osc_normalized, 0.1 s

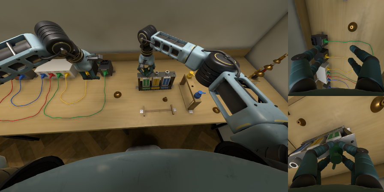R 572 -53 157, 1 0 -100, 37 93 0, 7, tips 19 -11 130, 19 12 130, -19 12 130, -19 -12 130. L 513 222 250, 43 -1 -90, -90 1 -43, 66, tips 19 41 131, 19 -42 131, -19 -42 131, -19 41 131. Base. Camera 122 -4 598, 53 -4 -85, -7 -100 0

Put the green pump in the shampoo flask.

[0.000, 0.000, 0.000, -0.002, -0.004, -0.003, 1.00, 0.000, 0.000, 0.000, 0.000, 0.000, 0.000, 0.000, 0.000, 0.000, 0.000, 0.000, 0.000, 0.000, 0.000, 0.000, 0.000, 0.000, 0.000, -0.18, 0.000, 0.000, 0.000, 0.000, 0.000, 0.000, 0.000, 0.000, 0.000, 0.000, 0.000, 0.000, 0.000, 0.000, 0.000]
